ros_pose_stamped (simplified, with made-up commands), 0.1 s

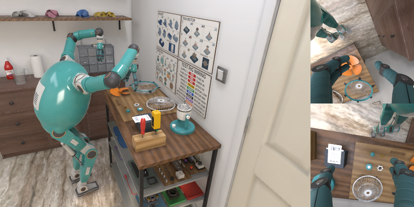R 331 -382 273, -10 2 -99, 1 100 2, 126, tips 0 -75 146, 12 74 147, -12 74 147. L 382 244 292, 0 -2 -100, 65 76 -1, 59, tips 0 39 145, 12 -37 146, -12 -38 147. Base. Camera -356 -1620 821, 53 72 -44, 82 -58 3
right_pose: {position: {x: 0.3313, y: -0.3820, z: 0.2727}, orientation: {x: -0.005, y: -0.999, z: -0.012, w: 0.050}}
right_gripper: {position: 0.1261}
right_thumb: {thumb_x: 0.0000, thumb_y: -0.0749, thumb_z: 0.1456}
right_index: {index_x: 0.0115, index_y: 0.0737, index_z: 0.1467}
right_middle: {middle_x: -0.0115, middle_y: 0.0737, middle_z: 0.1467}
left_pose: {position: {x: 0.3818, y: 0.2445, z: 0.2916}, orientation: {x: 0.347, y: 0.938, z: -0.007, w: 0.002}}
left_gripper: {position: 0.0591}
left_thumb: {thumb_x: 0.0000, thumb_y: 0.0386, thumb_z: 0.1455}
left_index: {index_x: 0.0115, index_y: -0.0374, index_z: 0.1465}
left_middle: {middle_x: -0.0115, middle_y: -0.0380, middle_z: 0.1468}
base: {forward: 0.0000, left: 0.0000, turn_left: 0.000}

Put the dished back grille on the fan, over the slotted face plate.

right_pose: {position: {x: 0.3426, y: -0.3825, z: 0.2703}, orientation: {x: -0.009, y: -0.999, z: -0.025, w: 0.037}}
right_index: {index_x: 0.0115, index_y: 0.0736, index_z: 0.1468}
right_middle: {middle_x: -0.0115, middle_y: 0.0736, middle_z: 0.1468}
left_pose: {position: {x: 0.3817, y: 0.2445, z: 0.2916}, orientation: {x: 0.347, y: 0.938, z: -0.007, w: 0.002}}
left_gripper: {position: 0.0603}
left_thumb: {thumb_x: 0.0000, thumb_y: 0.0388, thumb_z: 0.1455}
left_index: {index_x: 0.0115, index_y: -0.0378, index_z: 0.1465}
left_middle: {middle_x: -0.0115, middle_y: -0.0383, middle_z: 0.1469}
base: {forward: 0.0000, left: -0.0002, turn_left: 0.000}
